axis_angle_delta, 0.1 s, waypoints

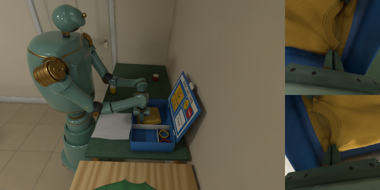R 504 -79 794, 4 12 -99, 100 -5 4, 2. L 499 58 798, 5 -10 -99, -100 -2 -5, 4. Base. Camera 473 -859 1597, 3 80 -59, 100 1 5

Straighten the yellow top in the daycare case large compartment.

right position: -0.2 0.0 -0.2; rotation: -0.34 0.94 0.00 0.9; gripper: 1.2
left position: -0.2 0.0 -0.2; rotation: -0.14 0.99 0.01 0.7; gripper: 1.3
base: 0.0 0.1 0.0
